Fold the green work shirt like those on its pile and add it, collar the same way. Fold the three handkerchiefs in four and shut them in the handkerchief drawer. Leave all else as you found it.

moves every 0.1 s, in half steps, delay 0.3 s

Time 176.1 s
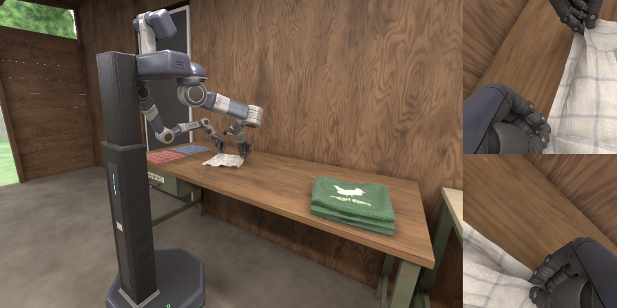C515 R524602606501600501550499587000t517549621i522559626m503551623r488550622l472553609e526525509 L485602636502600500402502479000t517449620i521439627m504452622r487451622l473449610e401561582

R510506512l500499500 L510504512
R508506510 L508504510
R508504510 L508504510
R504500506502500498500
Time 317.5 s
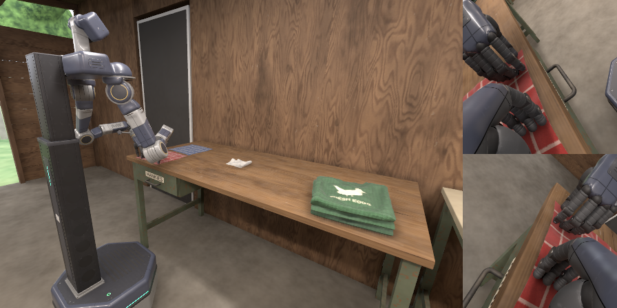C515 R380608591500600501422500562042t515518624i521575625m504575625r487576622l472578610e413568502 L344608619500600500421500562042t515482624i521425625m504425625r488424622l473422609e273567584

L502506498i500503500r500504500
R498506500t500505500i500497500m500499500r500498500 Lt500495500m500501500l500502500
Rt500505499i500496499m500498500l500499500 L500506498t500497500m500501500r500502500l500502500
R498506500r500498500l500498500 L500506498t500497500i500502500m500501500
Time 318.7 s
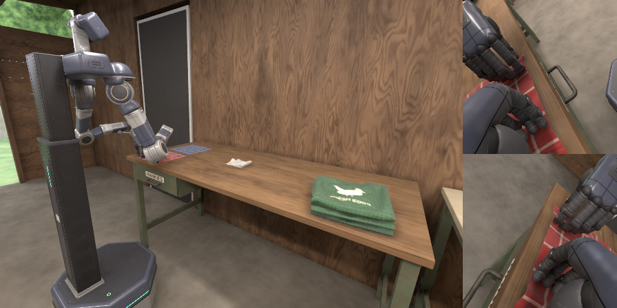C515 R380608591500600500422500562031t515525624i521570625m504572625r487568622l472570610e413568503 L345608618501600500421501562030t515475624i521430625m504430625r488434622l472432609e274567584

R498506500m500499500l500499500 Li500502500
Rt500503500m500499500r500499500 Ll500501500
Rt500503500i500498500m500498500l500498500 Lt500498500m500501500
Rt500503500r500499500 Li500503500r500501500l500501500
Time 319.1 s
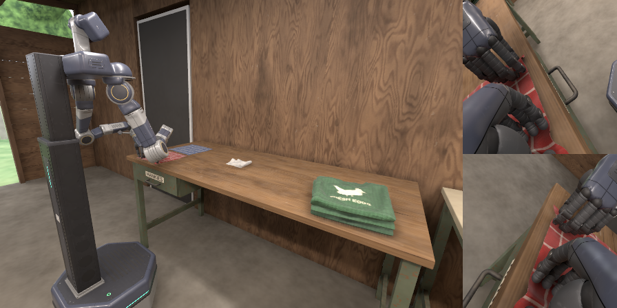C515 R380608592500600500422500562028t515526624i521569625m504570625r487566622l473568610e413568503 L345608617501600500421501562025t516472623i521432625m504432625r488436622l472433609e274567584

Rt501503499r500499500 Ll500501500
Rt501503499i500497500m500499500r500498500l500499500 Lt500498500m500501500r500501500l500501500
Rm500499500 Lr500501500l500501500
Li500503500m500501500r500501500l500501500
Rt500501500l500499499 Lm500502500r500501500l500501500
Li500504499r500501500l500501500
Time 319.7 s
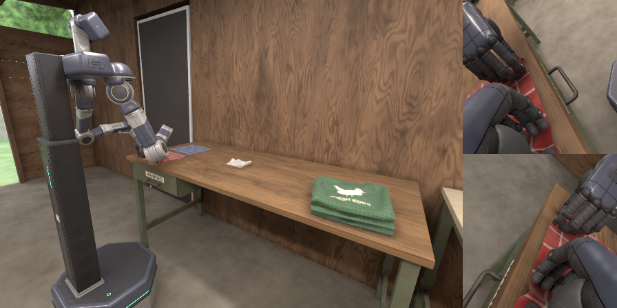C515 R379608592500600501422499562022t516530623i521567625m504567625r488563622l473566610e413568503 L346608617501600499421501562022t516469623i521433625m504433625r488437621l472435609e274567584

Rt500503500i500497500m500499500 Lt500496499i500505499m500502500r500501500l500501500
R500504498t500504500m500498500r500499500 L498506500t500495499i500505499r500501500
R498504500i500496499l500499500 Li500505499m500501500
Rt500504499i500495499m500498500r500498500l500498500 L498504500i500505499m500501500r500501500l500501500
Rm500498500r500498500 L498504500t500498500i500505499m500501500r500501500
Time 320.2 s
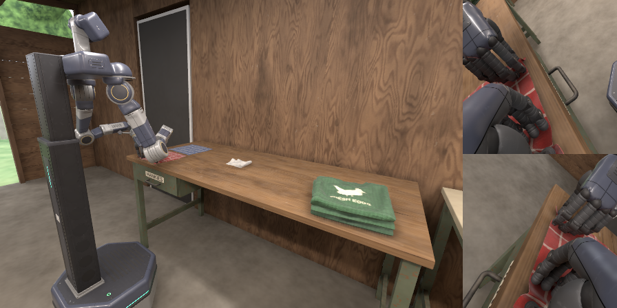C515 R379608592499600501422499562019t516532623i521567625m504567625r488563622l473565609e412568503 L346608617501600499421501562018t516467623i521433625m504435625r488438621l472436609e274567584

Rl500498500 Lm500501500r500501500l500502500
Ri500496499r500499500 Lm500501500r500501500
R500504498t500501500m500499500r500499500 L498504500i500506499m500501500r500501500
Lt500498499m500501500r500501500
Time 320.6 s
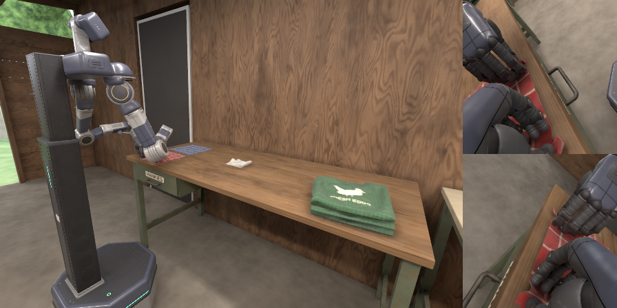C515 R379608592499600501422499562013t516536622i521564625m504564625r488561622l473563609e413568503 L346608617501600499421501562014t516464623i521435625m504437625r488440621l472438609e274567584

R500504498 L500504500m500501500r500501500l501501500
R500504498t500501500m500499500 Lm500501500
R500504498i500496500l500499500 L498504500
R500504498r500499500 L498504500e496496504
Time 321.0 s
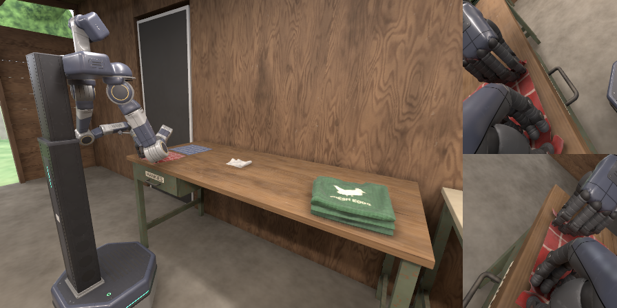C515 R379608592499600501422499562011t516537622i521564625m504563625r488560622l473562609e413568503 L346608617501600499421501562012t516463622i521436625m504438625r488441621l472439609e274567584

R500504498t500501500
Rt500502500i500496499m500499500r500498500l500499501 Lr500501500
hold
Rm500499500l500498500
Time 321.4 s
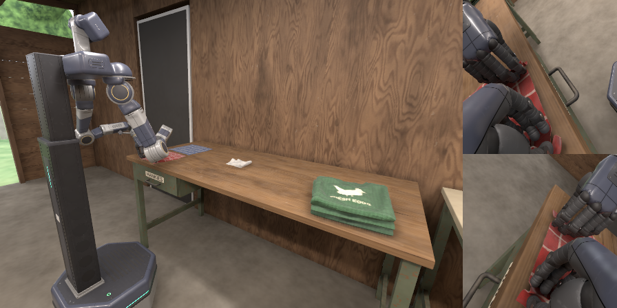C515 R378608593500600501422499562009t516538622i521562625m504562625r488559622l472561609e413568504 L347608617501600499421501562010t516462622i521437625m504439624r488441621l473440609e274567584

Rt500501500m500499500r500499500
Rm500499500
Rt500501500i499496499m500499500
Rm500499500r500499500
Rt500502500l500499500
Rm500499500
hold
Ri500495499m500499500r500499500l500499500
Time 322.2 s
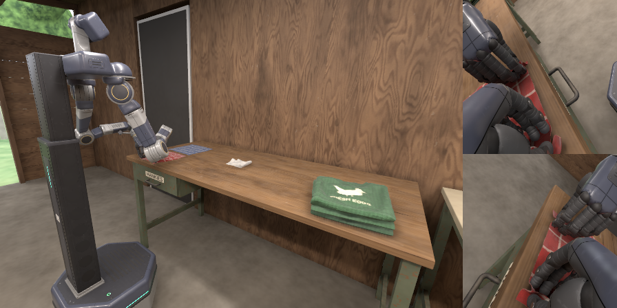C515 R378608593499600501422499562004t516541622i521561625m504559625r488556622l472557609e413568504 L347608617501600499421501562010t516462622i521437625m504439624r488442621l473440609e274567584

Rt500501499
Rt500501499m500499500
Ri500495499
Rt500501500
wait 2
R502502498t500502500i500494499m500499500r500499500l500499500 L498502500t500498500i500505499m500501500
Rt500503499i500493498 L498500500t500497499
R502498496t500504499m500498499 L498498500t500496499i500505499
R502496496i500493498r500499500l500499500 L498494500i500505499m500501499r500501500l500501500
R500490496 L498488498m500501500
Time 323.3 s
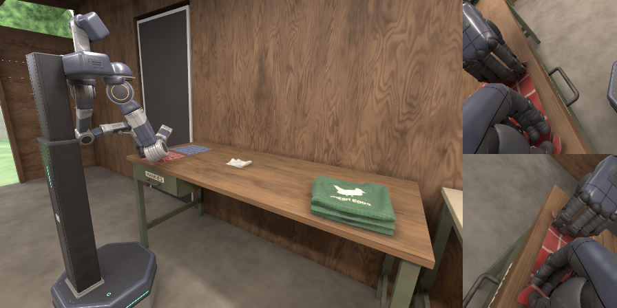C515 R378608593500600501422499562000t516543622i521559625m504558625r488555622l472556609e413568504 L346608617501600500421501562006t516461622i521440624m504439624r488442621l473440609e274567584

R500484498m500499500 L498484498m500501500l500501500
R500478498r500499500 L498480498t500499500m500501500l500501500
R498476498t500504499i499496499 L500476498m500501500r500501500
R498474498m500499500l500499500 L500474498t499505503i500499502m500503501r500504500l500505500
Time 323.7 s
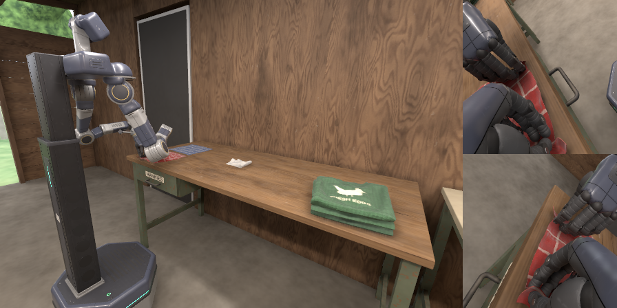C515 R379605593500600500422500562000t516543622i521557625m504556624r488554622l472556609e413568504 L346605617500600500421501562002t516458621i521444623m504440624r488443621l473441609e273567585

R500472498i499495499 L500472498t499504503r500505500
R500468498r500499500 L500468498i500501501m500503500r500505500l500505500
R500468498t501505498m500498499l501499500 L500468498t500498501i500504500m500505500
R500480498i500495498m500498500r500499500 L500480498t500496500i500505500
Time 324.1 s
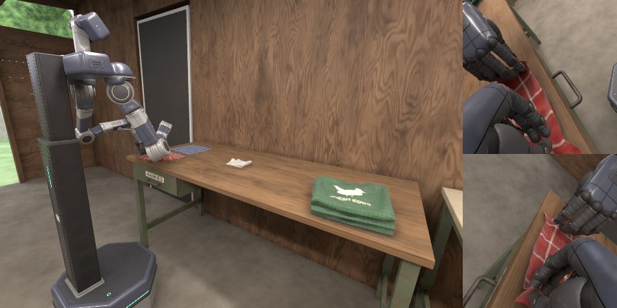C515 R378600592500600500422500562000t516543622i521557625m504556624r488553622l472555609e415567505 L346600617501600500421501562004t515462623i521443625m504443625r488446622l473445609e273566586

Lt500496500i500505500m500504500
Lt500497499i500502499m500501500
Lt500493497i500504498m500502499
Lt501488496i500506498m500503499
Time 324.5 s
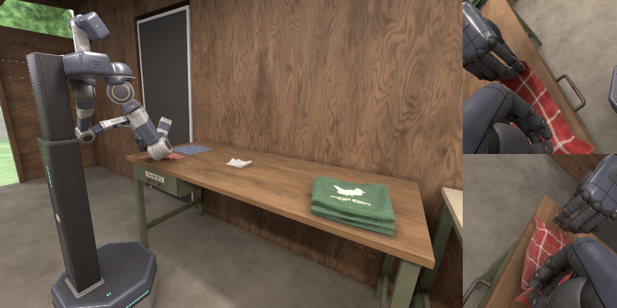C515 R378596592500600500422500562000t516543622i521556625m504555624r488552622l473554609e416566506 L346596617501600500421501562000t515459624i521447626m504448625r488449621l473447609e273565588

Lm500502499
R500502498 L500502496t501496499i499503499m500499500r500498500l500498500
R498504496 L502506494t500505500i500497499m500495500r500493500l500494500
R498506496 L502508492t500510501i500492500m500491500r500491500l500493500
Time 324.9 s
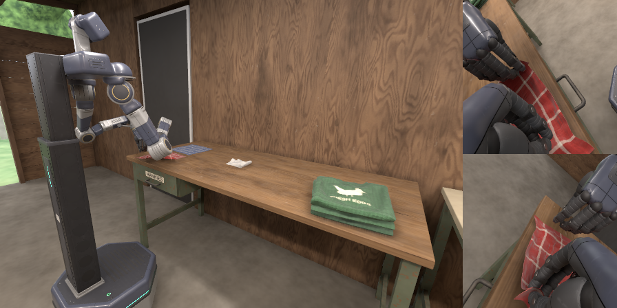C515 R378596592500600500422500562000t516543622i521556625m504555625r488552622l473554609e416566506 L346596617501600500421501562000t515456623i522447626m504449625r488449621l473447609e273565588

R500506498 L500508492t500508501i500495500m500494501r500494500l500494500
R500506498 L500508494t500509501i500493501m500493501r500493500l500493500
R498504496 L502508494t500506500i500495500m500495500l500494500
R498504496 L502508494t500507500i500493500m500493500r500493500l500493500
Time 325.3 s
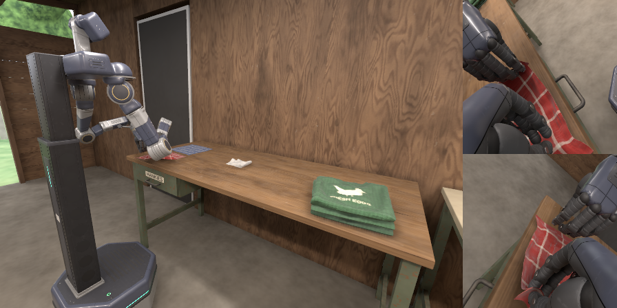C515 R378597592500600500422500562000t516543622i521556625m504555625r488552622l473554609e416566506 L347598616501600500421501562009t515465624i521441625m504441625r488441621l473440609e273566587

R500506498 L500508494t500504500i500497500m500497500r500497500l500496500
R500506498 L500508494t500506500i500494500m500495500r500494500l500494500
R498506496 L502508492m500496500
R498506496 L502508492t500506500i500494500m500494500r500494500l500494500
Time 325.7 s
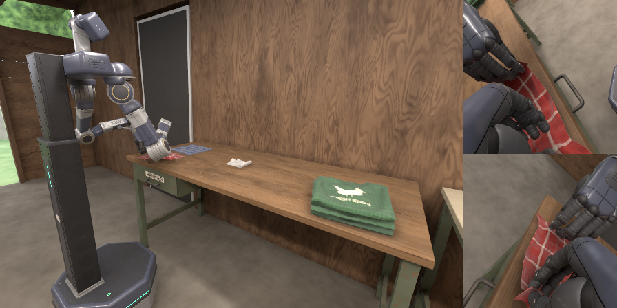C515 R378598592500600500422500562000t516543622i521556625m504555625r488552622l473554609e415566505 L347600615501600500421501562022t515471624i521435626m504435625r488434621l472433609e273566585

R498506498 L502508494
R500504498 L502508494t500506500i500495500m500494500r500495500l500494500
R498504498 L500508496m500496500
R498506498 L500512496
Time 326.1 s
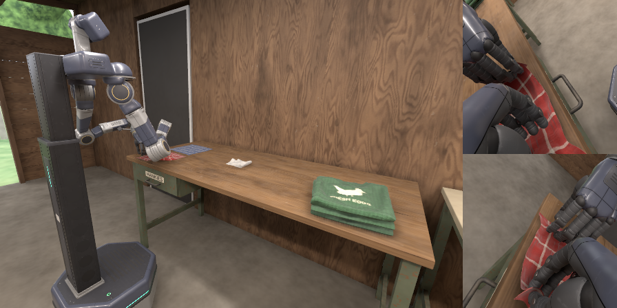C515 R378600592500600500422500562000t516543622i521556625m504555625r488552622l473554609e414567505 L348602614501600500421501562034t515477624i521429626m504429625r488428621l472426609e274567584

R498506498 L500518496
R500504496 L500520498
R500504496 L498518498
R498506498 L498514498
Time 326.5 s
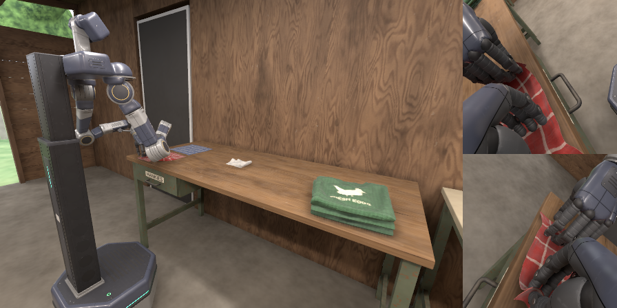C515 R378601592500600500422500562000t516543622i521556625m504555625r488552622l473554609e414567505 L348605614500600500421501562042t514482624i521425626m504425625r488425621l472422609e274568582

R498504498 L500510498
hold
R500500498
hold
